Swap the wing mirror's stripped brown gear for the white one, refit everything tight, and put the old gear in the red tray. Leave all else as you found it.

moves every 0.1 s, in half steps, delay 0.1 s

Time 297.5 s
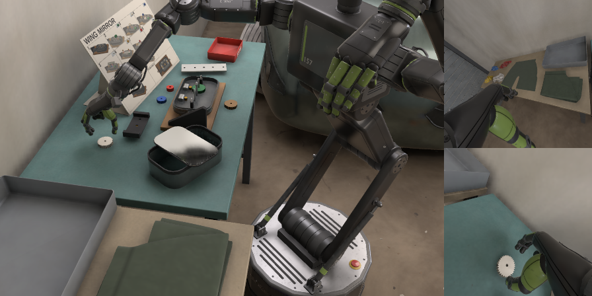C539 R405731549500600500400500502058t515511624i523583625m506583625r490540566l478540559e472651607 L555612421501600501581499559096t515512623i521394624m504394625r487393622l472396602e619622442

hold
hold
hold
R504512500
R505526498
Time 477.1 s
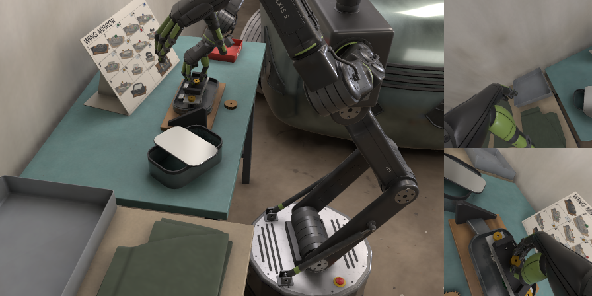C539 R478720611500600500407500463016t515533624i524564625m505562625r490542556l478542551e535646685 L486612457501600500600499509096t515512623i521394624m504394625r487393622l472396602e553622443

hold
hold
hold
hold
hold
R503500501500542500500
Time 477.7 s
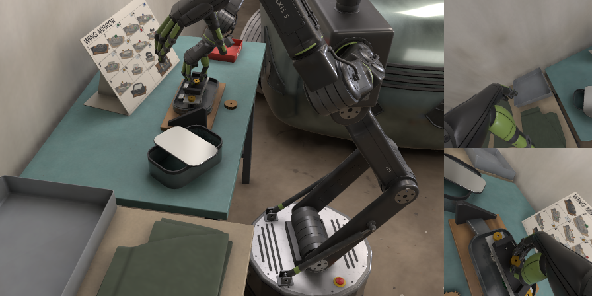C539 R478720611500600500407500464016t515533624i524564625m505562625r490542556l478542551e535646685 L486612458501600500600499509096t515512623i521394624m504394625r487393622l472396602e553622443

R503500501502584499500
R500498500503604501500
R500498500503610501500
R501498502501612502500
R499498503503612501500
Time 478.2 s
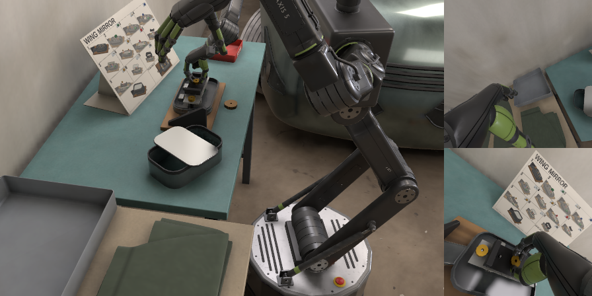C539 R478720610500600500409500542016t515532624i524564625m505562625r490542556l478542551e521648674 L486612457501600500600499509096t515512623i521394624m504394625r487393622l472396602e553622443

R499498503502612499500e439510416
R502498504502612499500e448478418
R502498504502612499500e458454420
R502498504502612499500t500521493m501492496e469448424
R502498504501612502500
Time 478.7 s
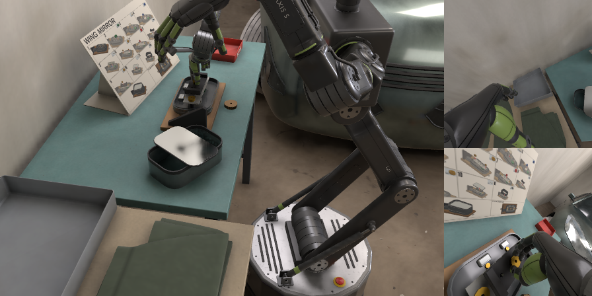C539 R477720610500600500501500600016t515532624i524563625m505562625r490542556l478542551e504643649 L486612457501600500600499509096t515512623i521394624m504394625r487393622l472396602e553622443

R502498505500612500500e488496468
R502498505500612500500
R502498504500612500500e496514495
R503498503500612500500t504522493
R503498503498612501500
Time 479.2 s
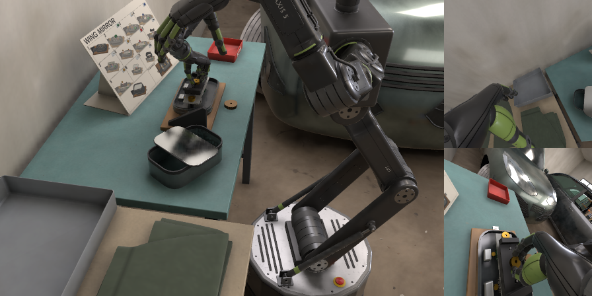C539 R477720611500600501581500559016t512531624i524563625m506562625r490542556l478542551e503644645 L486612457501600500600499509096t515512623i521394624m504394625r487393622l472396602e553622443

R503498503498612501500
R503498503498612501500
R503498503501612502500
R503498503501612502500
R503498501498612501500t506523492
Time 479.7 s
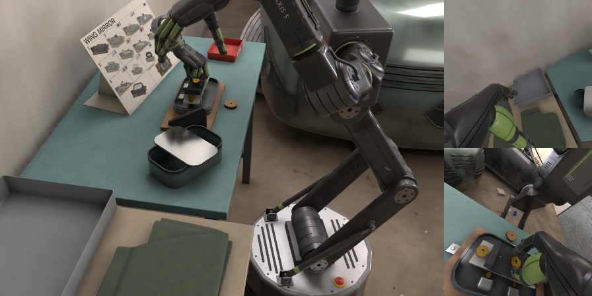C539 R477720611500600501587501450016t512531624i524562625m506562625r490542556l478542551e511649661 L486612457501600500600499509096t515512623i521394624m504394625r487393622l472396602e553622442

R503498501499612503500t505519494i498491497m500492497
R503498501499612503500t502508498i499496499m500497499
R503498501499610503500t499499500i500501500m500501500e569488568
R503498501498576501500t499497500i500503500m500503500
Rt500495500i500505500m500505500
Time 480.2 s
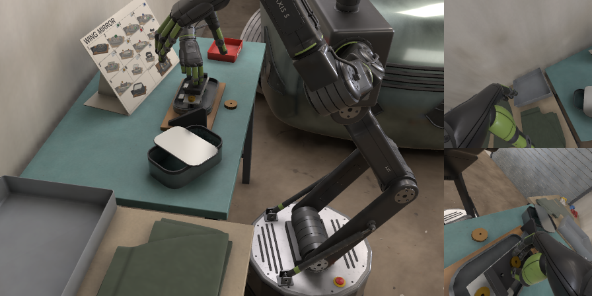C539 R477720611501600501515501401019t511530624i524564625m506564625r490542556l478542551e524648677 L486612458501600500600499509096t515512623i521394624m504394625r487393622l472396602e553622443

R500500500499506503500t502494500i500506500m500506500r500500503l500499503
R500498500t503496500i500503500r500499504
Ri500501500m500502500r500498507l501498506
R503498501498496501500t502500500l500499504
R501498502499462503500r500500503l500500503
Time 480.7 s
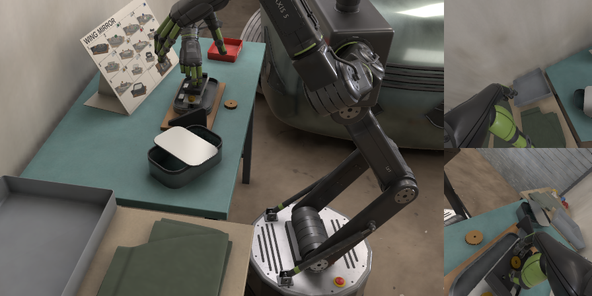C539 R477720611500600500509500400031t514524624i524569625m506570625r490541562l478540556e527647679 L486612458501600500600499509096t515512623i521394624m504394625r487393622l472396602e553622443

R499498503501418502500r500500502l500500502
R497498499500394500500r500500502
R498498496500388500500e430504420
R501498497500388500500r500500502l501500501
R503496501500388500500
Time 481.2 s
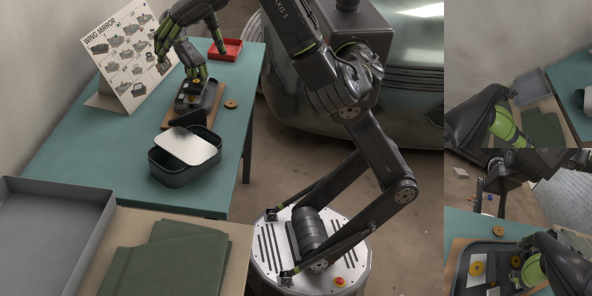C539 R477720611499600500578501438030t515524624i524569625m506570625r490541565l478540558e515649667 L486612458501600500600499509096t515512623i521394624m504394625r487393622l472396602e553622443

R503496501502388499500i500501500
R503498501502388499500e465488430
R501498502502388499500l500499501
R501498502500388500500
R503498501500388500500
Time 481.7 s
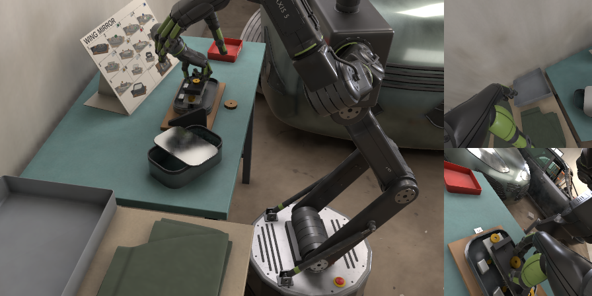C539 R477720611500600500593500536031t515524624i524570625m506570625r490541566l479539560e504648649 L486612457501600500600499509096t515512623i521394624m504394625r487393622l472396602e553622443

R503498501501388502500
R503498501501390502500e500470491
R503498501500390500500
R503498503502390499500
R502498504500390500500
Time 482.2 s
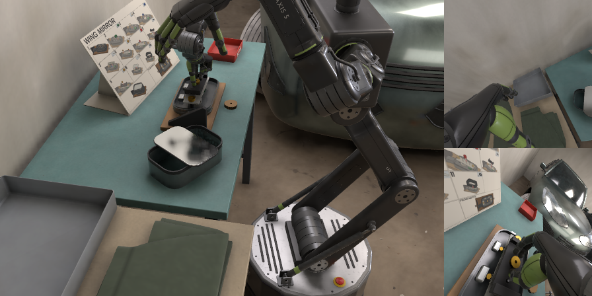C539 R477720610499600500515500599031t515524624i524570625m506570625r490541566l479539560e503641646 L486612457501600500600499509096t515512623i521394624m504394625r487393622l472396602e553622443

R502498504500390500500
R503498503500390500500
R504500500499388498500e541498574
R503500501499388498500t500504500i500498500m501497500e556520591
R503500503498390501500t500505500i500496500m501496500e573532606
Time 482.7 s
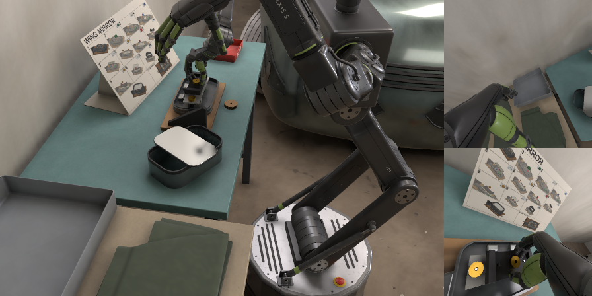C539 R477720610500600500422500563031t515524624i524570625m506570625r490541566l479539560e511637659 L486612457501600500600499509096t515512623i521394624m504394625r487393622l472396602e553622443

R502500504498390501500t500505500e585534603
R500498504498394501500t500505500i500496500m500496500
R502498504498400501500t500504500i500496500m500501500
R501498502498426501500t500504500i500501500
R500498500496464502500t501506498i499497499m500497499r500500499l500501499
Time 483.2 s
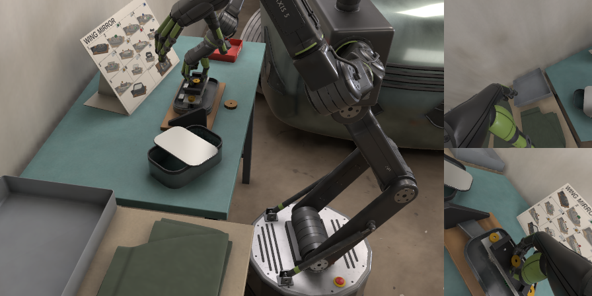C539 R478720611500600501404500471021t515531625i524566626m507566625r490541566l479539560e531643682 L486612458501600500600499509096t515512623i521394624m504394625r487393622l472396602e553622442

Rt501514495i499492498m499491497r500500497l501500497
Rm499490497
Rm499492497r500500497l501501497
R501498502500526500500t501515495i499493498r500500497l501501497e491512495
R501498502502570499500m500493498e464532477
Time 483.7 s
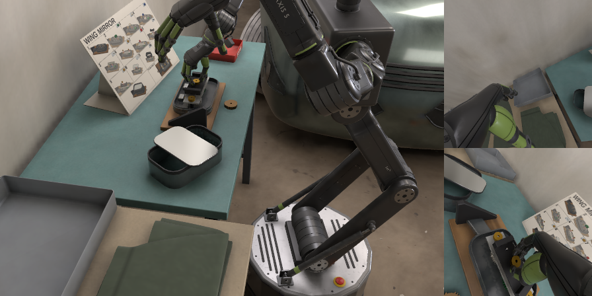C539 R478720611499600500406499465017t515532624i524564625m506564624r490540563l479540556e534643684 L486612458501600500600499509096t515512623i521394624m504394625r487393622l472396602e553622442

R498498501502600499500r500500497l500500498
R498498501500610500500t501517494i498491497m500492497l500500498
R498496501501612502500t501520493m500491497r500501497l500500498
R499496503503614501500t502521492i498491497r500501497l500501498e423500414
R499496503503612501500
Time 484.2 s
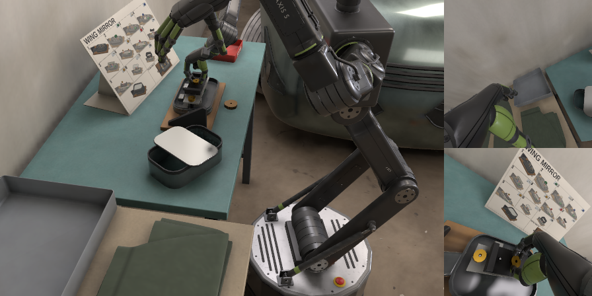C539 R477720610500600499416500555017t515532624i524564625m506563625r490541559l479540553e518649671 L486612457501600500600499509096t515512623i521394624m504394625r487393622l472396602e553622443

R499496503502612499500r500501498l500501499e446484417
R500498504502612499500l500501499e456460415
R500496504502612499500e468460427
R500496504500614500500r499501499e478482446
R500496504500614500500e486492463
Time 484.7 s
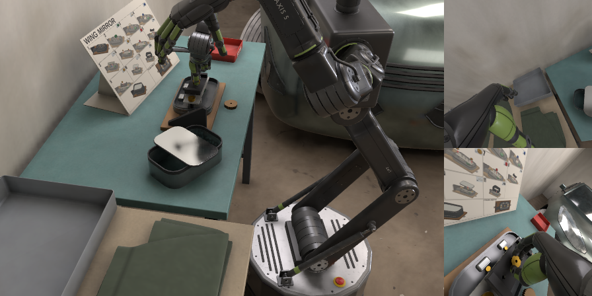C539 R477720610499600500504500600016t515532624i524564625m506563625r490542557l478542551e505644650 L486612457501600500600499509096t515512623i521394624m504394625r487393622l472396602e553622443

R501496506500612500500
R500496504500612500500
R502496504500612500500
R502496505498612501500e509514525
R502496505499612503500
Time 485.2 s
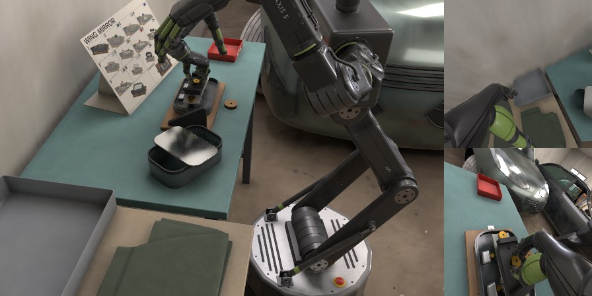C539 R477720610500600501589500546016t515532624i524564625m506563625r489543556l478542551e503647646 L486612457501600500600499509096t515512623i521394624m504394625r487393622l472396602e553622443

R503496503499612503500
R503496503498612501500
R503496503498614501500
R503496501498614501500
R503496501498612501500
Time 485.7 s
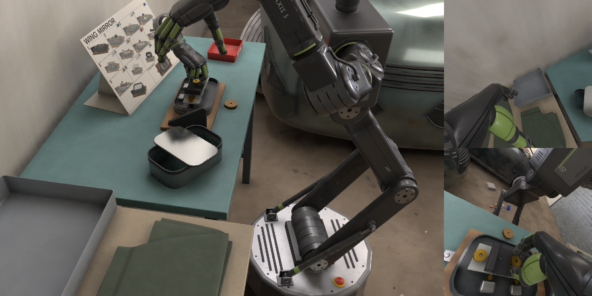C539 R477720611500600501585501447016t515532624i524564625m506563625r489543556l478542551e510649660 L486612458501600500600499509096t515512623i521394624m504394625r487393622l472396602e553622443

R503496501499612503500t501511497i499495499m500495498
R503498501499612503500t500499500i500499500m500499500
R502496499496588502500t500498500i500502500m500502500
R502496499496544502500t500496500i500504500m500504500
Ri500505500m500504500
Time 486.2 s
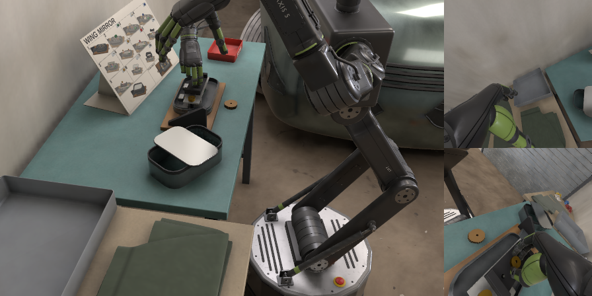C539 R477720611500600500510500400022t514529624i524566625m506565625r489543556l478542551e527649679 L487611458501600500600499509096t515512623i521394624m504394625r487393622l472396602e553622443

Ri500502500
hold
Rt501498500m500501500r500500503l501498502
R503498501501494502500i500501500r500499504l501497503
R501498502501454502500t501498500r501498507l500498505
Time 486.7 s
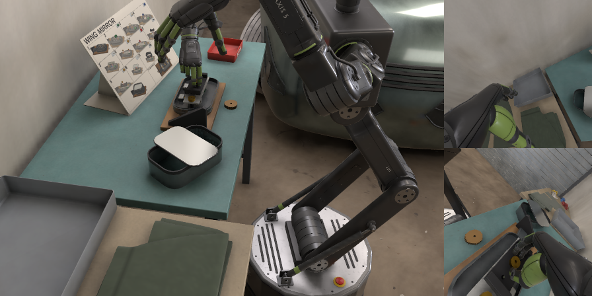C539 R477720611500600500510500400027t515527624i524568625m506568625r490542558l478540552e527649679 L486612458501600500600499509096t515512623i521394624m504394625r487393622l472396602e553622443

R499498503502412499500m501501500r500499504
R497498499502392499500t500499500r500501503l500500502
R499498498500388500500i499500500r500500502l501500502e432502421
R502498499499388498500r500500502
R503498501501388497500l501500502
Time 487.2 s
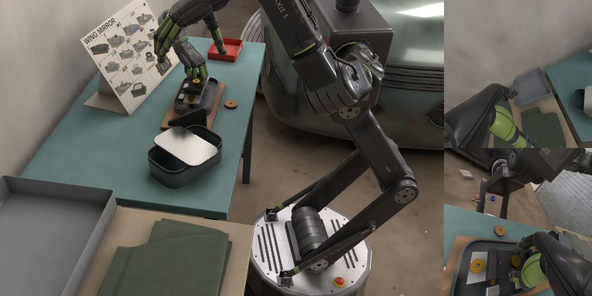C539 R476720611499600500581501441029t515525624i524569625m507570625r490541564l478539557e514650666 L486612458501600500600499509096t515512623i521394624m504394625r487393622l472396602e553622443

R504498498502388499500r500500502l500500502
R502498499500388500500r500499501
R503496501500388500500r500499501e477482447
R503498501502388499500
R503498501502388499500
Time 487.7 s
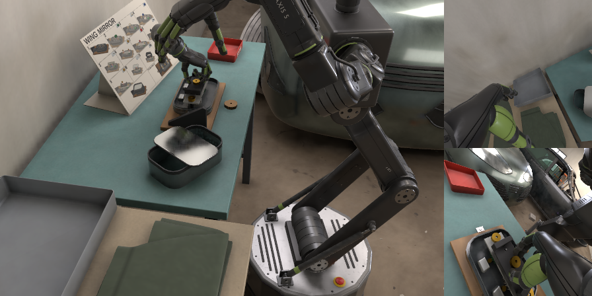C539 R477720611499600500592501540029t515525624i523569625m507570625r490540566l478539559e504649649 L486612457501600500600499509096t515512623i521394624m504394625r487393622l472396602e553622443

R503498501502388499500
R501498502500388500500
R503498503500390500500e506472508
R503498503500390500500
R503498503500390500500
